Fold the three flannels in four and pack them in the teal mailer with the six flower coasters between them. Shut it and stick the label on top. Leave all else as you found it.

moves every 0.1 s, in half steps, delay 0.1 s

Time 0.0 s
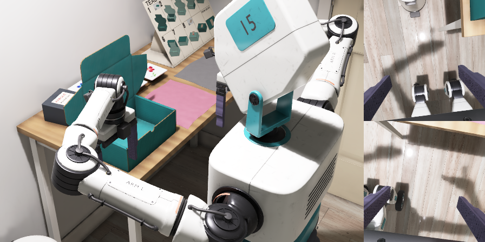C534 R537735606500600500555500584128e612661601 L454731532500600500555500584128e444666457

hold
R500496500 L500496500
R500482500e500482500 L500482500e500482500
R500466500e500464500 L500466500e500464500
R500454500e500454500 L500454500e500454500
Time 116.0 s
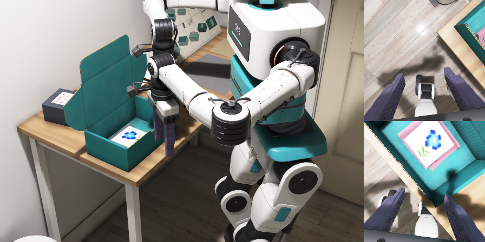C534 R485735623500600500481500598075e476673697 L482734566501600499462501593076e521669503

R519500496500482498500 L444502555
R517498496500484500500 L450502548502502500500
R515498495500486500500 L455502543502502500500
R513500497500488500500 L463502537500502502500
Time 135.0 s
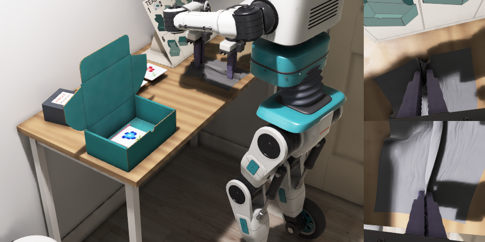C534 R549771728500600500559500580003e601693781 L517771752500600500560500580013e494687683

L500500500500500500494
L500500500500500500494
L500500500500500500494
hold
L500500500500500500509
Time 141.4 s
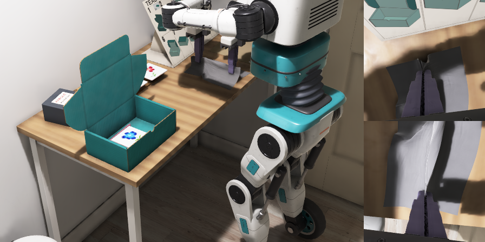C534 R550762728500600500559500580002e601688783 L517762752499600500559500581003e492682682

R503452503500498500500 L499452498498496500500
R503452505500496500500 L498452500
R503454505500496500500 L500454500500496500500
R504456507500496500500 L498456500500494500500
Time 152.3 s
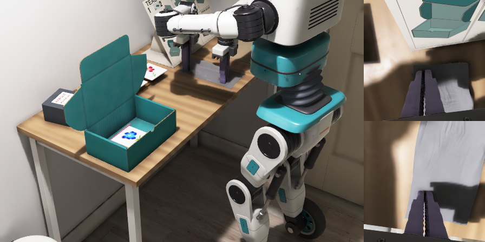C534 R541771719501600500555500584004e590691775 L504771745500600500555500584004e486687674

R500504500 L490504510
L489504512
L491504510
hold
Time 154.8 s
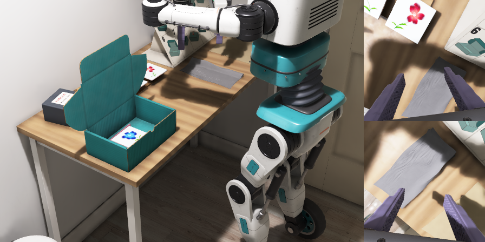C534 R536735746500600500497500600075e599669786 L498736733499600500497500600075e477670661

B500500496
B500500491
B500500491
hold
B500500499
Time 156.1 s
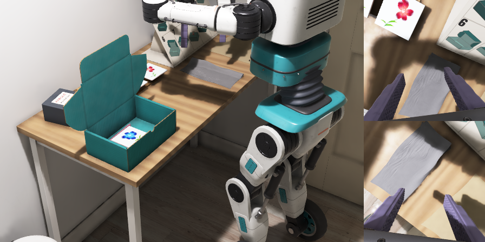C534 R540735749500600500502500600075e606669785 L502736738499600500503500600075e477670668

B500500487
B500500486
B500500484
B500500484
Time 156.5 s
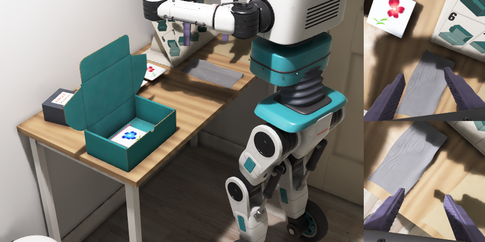C534 R544735752500600500507500600075e612669785 L505736743499600500507500600075e477670674

B500500484
B500500483
B500500482
B500500482
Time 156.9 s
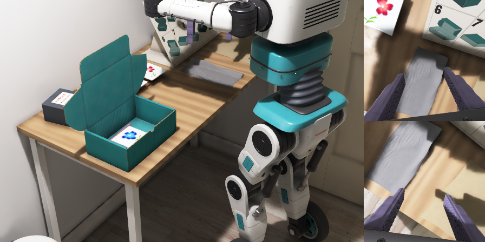C534 R549735755500600500512500599075e619669784 L509736747499600500513500599075e478670681

B500500483
B500500483
B500500483
B500500483
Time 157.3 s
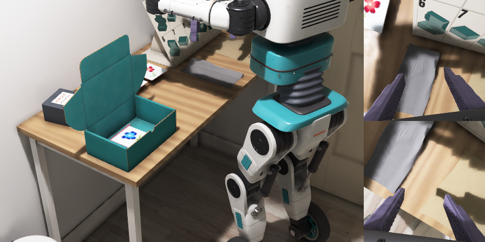C534 R553735757500600500517500599075e623669784 L513736752499600500517500599075e479670685

B500500484
B500500484
B500500485
B500500486
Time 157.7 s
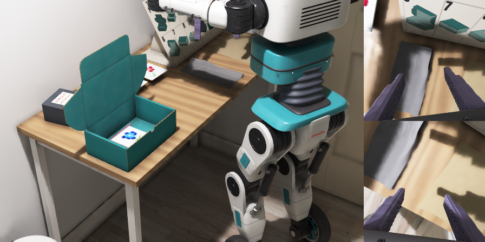C534 R558735759500600500522500598075e631669782 L518736756499600500523500597075e480670693

B500500487
B500500488
B500500489
B500500490
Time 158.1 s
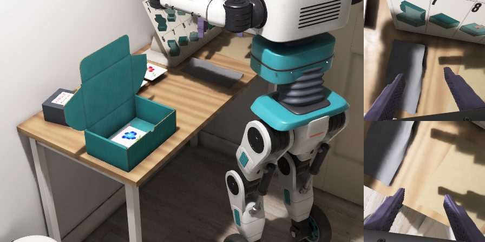C534 R562735761500600500525500597075e634669781 L521736759499600500526500597075e481670696

B500500492
B500500493
B500500495
B500500496
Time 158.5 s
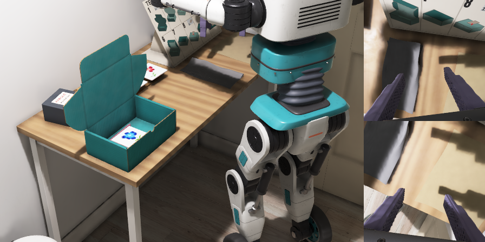C534 R564735762500600500528500596075e637669780 L524736761499600500529500596075e482670700

hold
hold
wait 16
R498500500 L498500500
L497500497 B500500498
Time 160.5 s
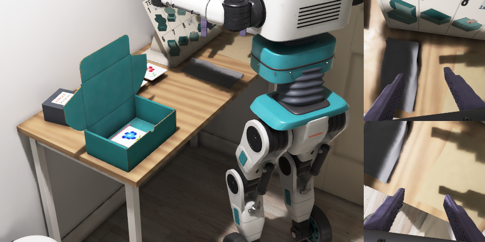C534 R565735762500600500529500596075e638669780 L525736762499600500529500596075e482670700

R496500499500498500500 L497500497500498500500 B500500495
R496500499 L497500497 B500500493
R495500497500498500500 L493500494500498500500 B500500491
R491500496500498500500 L490500491500498500500 B500500489
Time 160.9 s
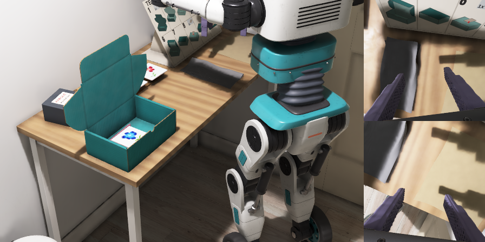C534 R566735762500600500529500596075e639669779 L525736762499600500530500595075e482670702

R487500495500496500500 L488500491500496500500 B500500487
R485500494500496500500 L486500489500496500500 B500500485
R483500494500494500500 L482500488500494500500 B500500483
R481500494500494500500 L481500485500494500500 B500500482
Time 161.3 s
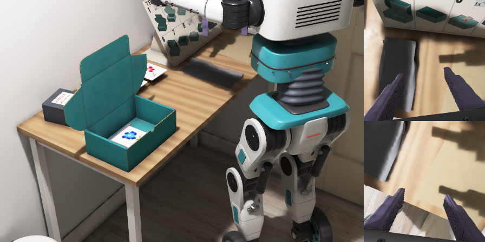C534 R567735763500600500531500595075e640669777 L526736763499600500531500595075e481670703

R478500491500494500500 L479500483500494500500 B500500480
R476500490500494500500 L476500480500492500500 B500500479
R473500492500492500500 L474500480500492500500 B500500478
R473500492500492500500 L472500479498492500500 B500500478
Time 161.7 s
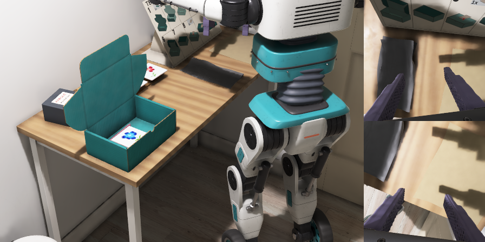C534 R568735763501600499532500595075e642669773 L528736764499600501532500595075e479670707

R472500489500492500500 L470500479498492500500 B500500477
R470500489500490502500 L469500476500492500500 B500500476
R470500489501490502500 L469500476500490500500 B500500476
R468500488502490500500 L469500476500490500500 B500500477
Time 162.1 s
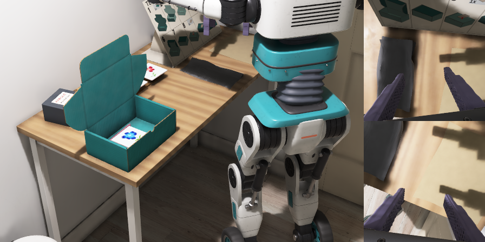C534 R568735763500600500532500595075e643669769 L528736764499600500532500595075e477670709

R468500488500490500500 L469500474500492500500 B500500478
R468500488500492500500 L469502474500490500500 B500500478
R470500489500492500500 L469502476498490501500 B500500478
R471500491500492500500 L470500479498492501500 B500500480
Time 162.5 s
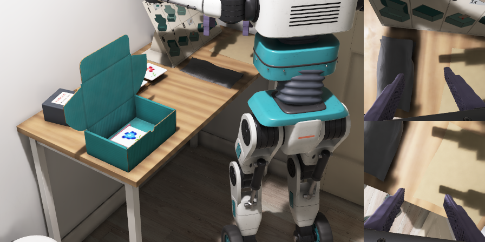C534 R568735763500600500532500595075e643669766 L528736764499600501532500595075e476670710

R471500491500492500500 L472500479500492500500 B500500481
R472500489500492500500 L472500477500492500500 B500500483
R474500490500492500500 L474500480500492500500 B500500484
R475500492500492502500 L477500482500494500500 B500500486
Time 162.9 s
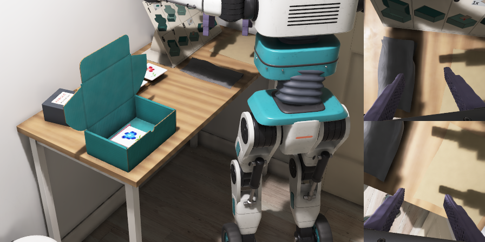C534 R567736763501600499531500595075e642669761 L527736763499600500531500595075e474670711

R479500493500494502500 L479500485500494500500 B500500488
R481500494500494500500 L481500485500494500500 B500500490
R483500494 L483500486500494500500 B500500492
R487500495502496500500 L486500489 B500500495
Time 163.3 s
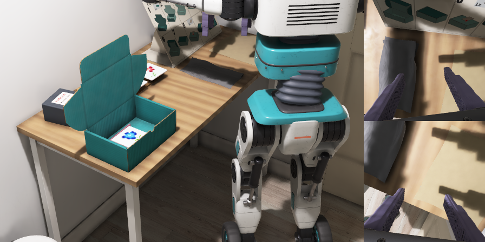C534 R566736762500600499530501595075e641669759 L526736763499600500530500595075e472670710

R491500496502496500500 L490500491500498500500 B500500497
R491500496 L491500494500498500500
R492500498500498500500 L493500496
R494500499 L495500497498498500500
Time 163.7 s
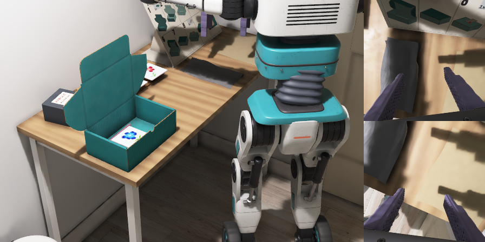C534 R564736762500600500528500596075e639669758 L524736762499600500529500596075e471670709

hold
hold
R507506506500502500500 L509506514500502500500
R515512514500506500500 L518512529500506500500
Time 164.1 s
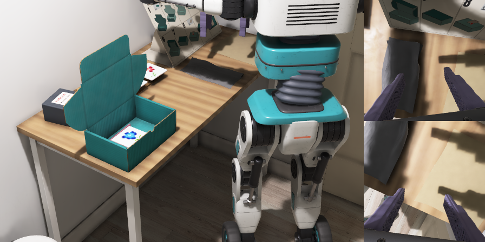C534 R564736762500600500528500596075e639669758 L524736762499600500529501596075e471670709

R520516519500510500500 L528516539500510500500
R524518522500510500500 L532518546500510500500
R527522525500512500500 L535520553500512500500
R530524530500512500500 L539524560500514500500
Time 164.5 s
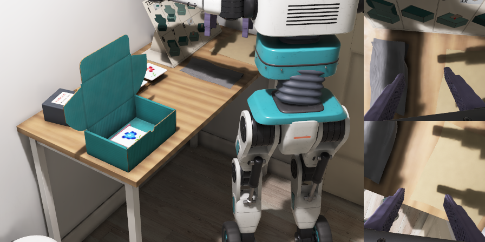C534 R570740767500600500536500593075e644671759 L531740772499600499537501593075e479672720

R534526532500514500500 L542526565502514499500
R534526532500514500500 L544526566502514499500
R534526530500514500500 L542526565502514500500
R534526530500514500500 L544526568502514500500
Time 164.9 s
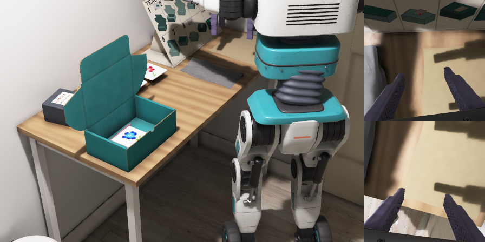C534 R577746774500600500546500589075e650674760 L541746787500600499546501589075e490675732

R534526532500514500500 L542524565502514500500
R532524530500514500500 L539522562502512499500
R529522527502512500500 L536520558502512499500
R525520524502512500500 L533520551502510500500
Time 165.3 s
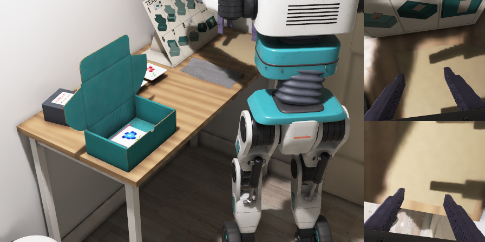C534 R583750780500600500554500584075e655676761 L548750799500600499554501584075e501677739

R520516519500510500500 L527518541502508500500
R517512516500506500500 L521512532502506500500
R508506508 L512506519502504500500
hold
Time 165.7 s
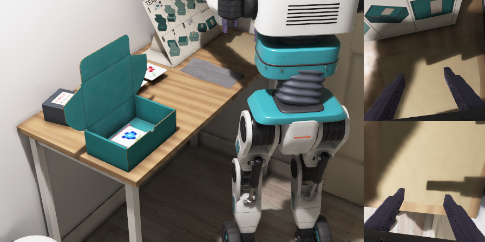C534 R587754784500600500559500581075e658678761 L554754807500600500559501581075e513679744

hold
R500500500
R500504500 L500504500
R500518500500502500500 L501518502
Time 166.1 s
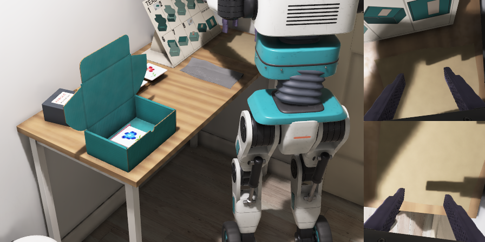C534 R587754784500600500559500581075e658678760 L554754807500600500559500581075e514679744

R500536502500502500496 L501536502500500498497
R501550502 L503550505
R501556502500500500495 L503556507500502500500
R501552502500502500500 L503552505500502500500
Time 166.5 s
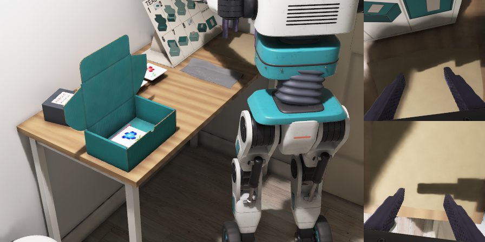C534 R588764784500600500559500580070e657683760 L555764808500600500560500580072e517684745

R501544502 L503542503
R500524502 L501524504
R500508500
L500500500
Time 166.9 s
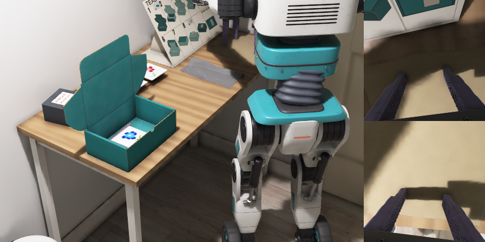C534 R588770785500600500560500580070e656686759 L555770809501600500560500580072e519687745

hold
hold
R500502500 L500502500
R500504500 L500506500
R500506500 L500508500
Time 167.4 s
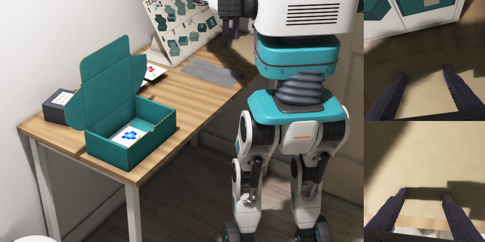C534 R588770785500600500560500580070e656686759 L555770809501600500560500580072e519687745

R500506500 L500508500
R500506500 L500508500
R500506500 L500508500
R500508500 L500508500500500500497
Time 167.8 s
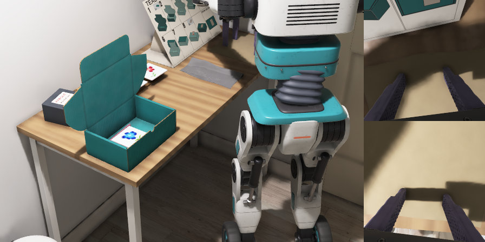C534 R588771785500600500560500580070e656687759 L555771809500600500560500580072e520687745

R500508500500500500490 L500508500500500500490
hold
hold
L500510500500500498497
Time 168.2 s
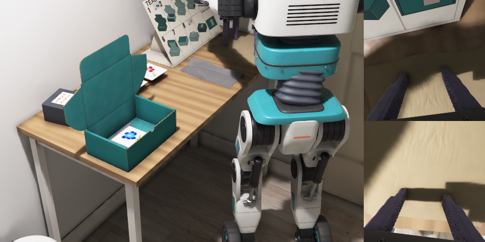C534 R588771785500600500560500580070e656687759 L555771809500600500560500580063e520687745

hold
L500508500
R502508500500500500490 L500508500500500500490
R502508500500500500490 L500508500500500500490
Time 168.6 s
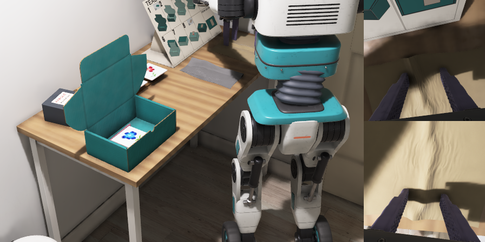C534 R587771785500600500560500580060e656687759 L555771809500600500560500580060e520687745

R502506500
hold
R502508500499500498490 L500508500500500498491
R502508500499500498490
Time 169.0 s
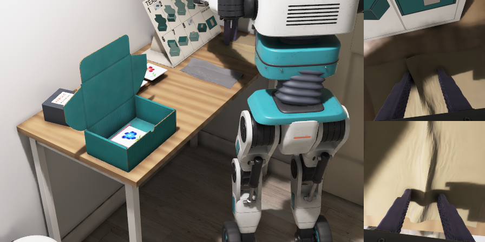C534 R587771785500600500560500580051e656687759 L555771809500600500560500580042e520687745

R502506500500500500490
hold
R502508500
hold
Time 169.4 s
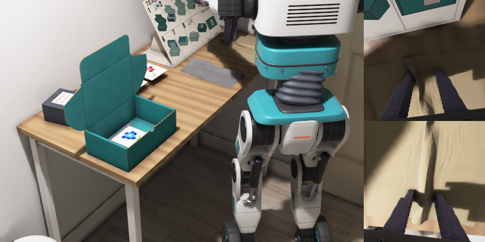C534 R588771785500600500560500580041e656687759 L555771809500600500560500580041e520687745

R502508500500500500490 L500508500500500500490
R502508500500500500490 L500508500500500500490
R502508500499500498490
hold
R502508500500500500500 L500510500
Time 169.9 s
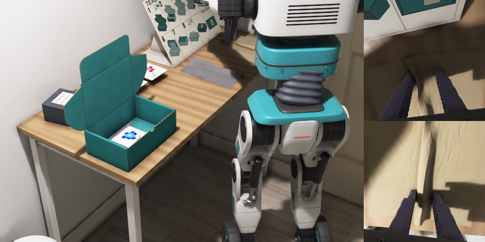C534 R588771785500600500560500580031e656687759 L555771809500600500560500580037e520687745

hold
R502508499500500500492 L500508500500500498492
hold
L500510500
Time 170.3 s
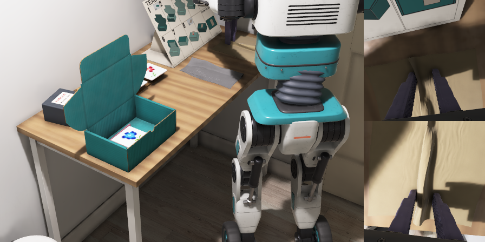C534 R588771785500600500560500580031e656687759 L555771809500600500560499580032e520687745

L500510500500500500500
L500508500
hold
R502510500
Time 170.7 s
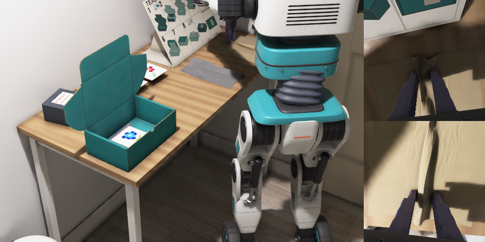C534 R588771785500600500560500580031e656687759 L555771809500600500560500580024e520687745

hold
R502508499
L500510500
R502508500500500500490 L500510500500500500490
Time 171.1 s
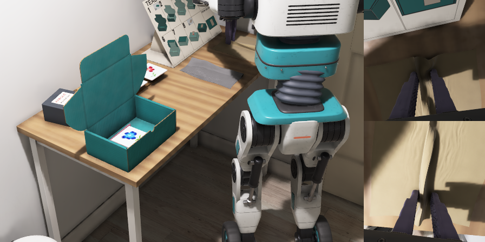C534 R587771785500600500560500580024e656687759 L555771809500600500560500580024e520687745

R502508500498500500490 L500510500500500500490
L500508500500500498490
hold
hold
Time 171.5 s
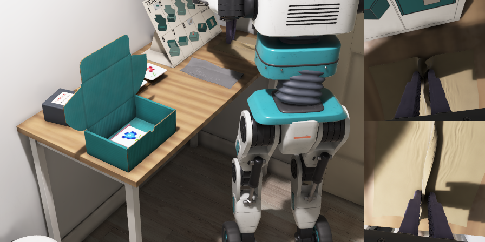C534 R587771785500600500560500580014e656687759 L555771809501600501560499580015e520687745

R502510500
R502510500500500498503
hold
hold
hold
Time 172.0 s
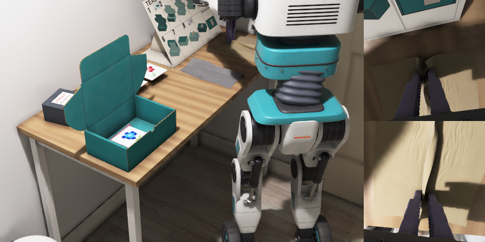C534 R587771785500600500560500580014e656687759 L555771809501600501560499580015e519688744

hold
hold
R502510499500502500492 L500510500500500500493
R502510499500502500492 L500510500500500500493
R500510498498500500492 L500510500498500500493
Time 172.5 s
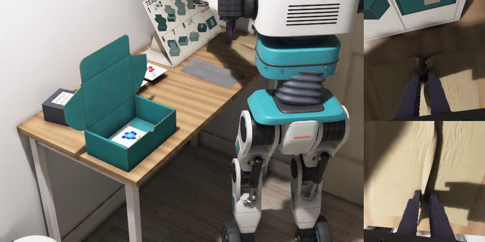C534 R588771785500600500560500580016e656687759 L555771809501600501560499580015e519688744

L500510502498500500494
R502510499500500500493 L498510501500500500500
hold
hold
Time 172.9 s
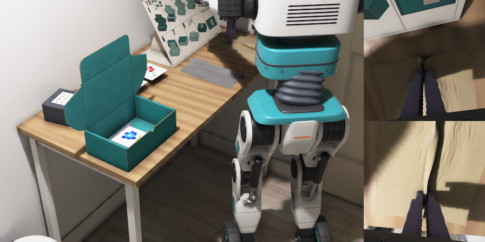C534 R587771785500600500560500580007e656687759 L555771809500600500560500580006e520688745

hold
hold
R502510500499500498495
hold
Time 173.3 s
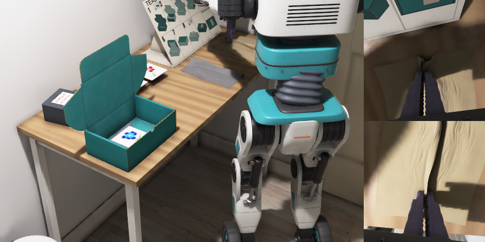C534 R587771785500600500560500580002e656687759 L555771809500600500560500580005e520688745

hold
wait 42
L498508500500500500516
hold
hold
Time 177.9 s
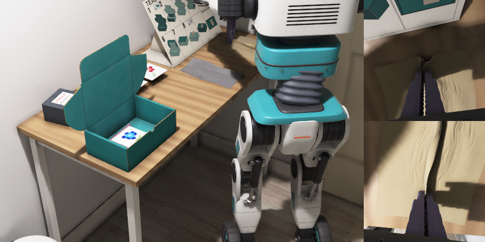C534 R587771785500600500560500580002e655687759 L555771809501600500560499580005e520688745

hold
hold
hold
L498510500500500500515
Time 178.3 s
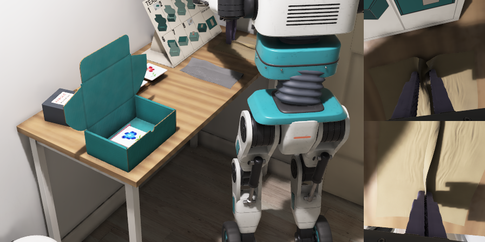C534 R587771785500600500560500580002e655687759 L555771809501600501560499580020e520687745

hold
L497508497
hold
L498508500498500500515
hold
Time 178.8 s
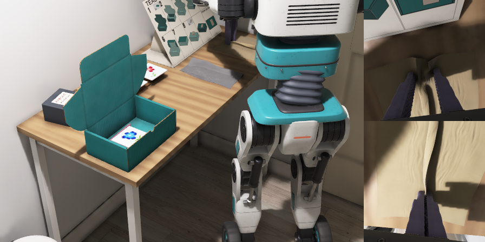C534 R587771785500600500560500580002e655687759 L555771809501600501560499580045e520687745

hold
hold
L498508500500500500511
hold
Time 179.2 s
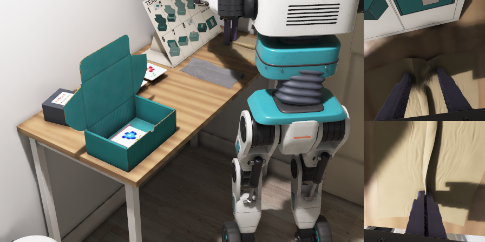C534 R587771785500600500560500580002e655687759 L555771809501600500560500580059e520687745

hold
hold
hold
hold
L498508500500500500510
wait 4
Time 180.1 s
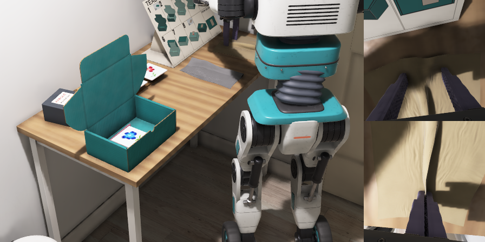C534 R587771785500600500560500580002e655687759 L555771809500600500560500580070e520687745

hold
L496508499500500500510
hold
L496508499
